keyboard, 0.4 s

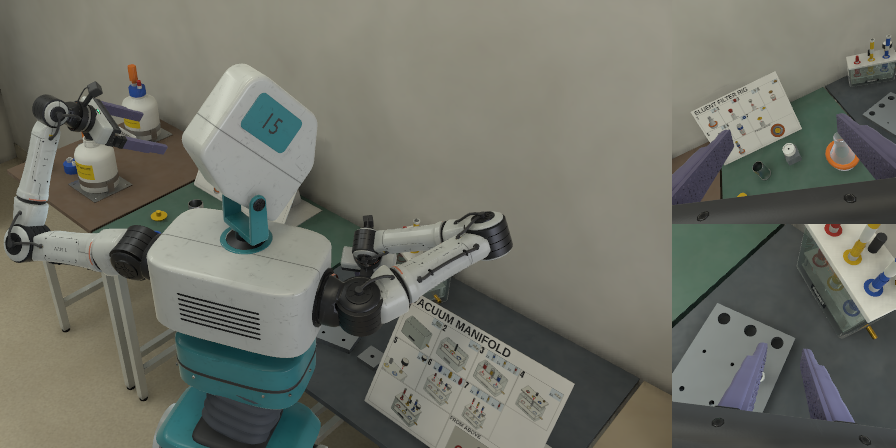R 114 1264 1492, 10 85 51, 98 0 -19, 42. L -442 910 1622, 65 51 57, 55 20 -81, 128. Base. Camera 1416, 1 59 81, 100 -2 0

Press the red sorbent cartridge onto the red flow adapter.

R> a32 f51 s38 k1 q6
